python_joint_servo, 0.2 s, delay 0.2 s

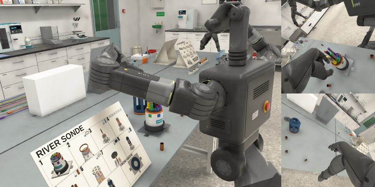R joints 112 82 -62 105 -90 100 -158, 382 -439 386, 0 0 -100, 100 0 0, 96, tips 15 -12 123, 21 106 124, 4 106 125, -13 107 122, -28 104 102. L joints 113 37 -101 84 142 -74 -67, 462 94 256, -2 -6 -100, 31 95 -6, 11, tips 15 -28 124, 15 -66 126, 6 -44 74, -10 -40 66, -21 -39 59. Torso joints 262. Base. Camera -345 830 626, 69 -64 -34, -69 -72 -3
right.servo_j([1.961, 1.440, -1.076, 1.831, -1.563, 1.752, -2.760])
right.gripper.move(0.096)
right.move_thumb(0.015, -0.012, 0.123)
right.move_index(0.021, 0.106, 0.124)
right.move_middle(0.004, 0.106, 0.125)
right.move_ring(-0.013, 0.107, 0.122)
right.move_little(-0.028, 0.104, 0.102)
left.servo_j([1.973, 0.644, -1.759, 1.468, 2.474, -1.300, -1.163])
left.gripper.move(0.011)
left.move_thumb(0.015, -0.028, 0.124)
left.move_index(0.015, -0.066, 0.126)
left.move_middle(0.006, -0.044, 0.074)
left.move_ring(-0.010, -0.040, 0.066)
left.move_little(-0.021, -0.039, 0.059)
torso.move(0.262)
base.move(0.000, 0.000, 0.000)

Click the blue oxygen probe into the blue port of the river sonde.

right.servo_j([1.964, 1.439, -1.073, 1.827, -1.563, 1.755, -2.763])
left.servo_j([1.943, 0.826, -1.791, 1.448, 2.442, -1.453, -1.374])
left.gripper.move(0.012)
left.move_index(0.015, -0.066, 0.125)
left.move_ring(-0.010, -0.041, 0.065)
left.move_little(-0.021, -0.040, 0.059)
torso.move(0.261)
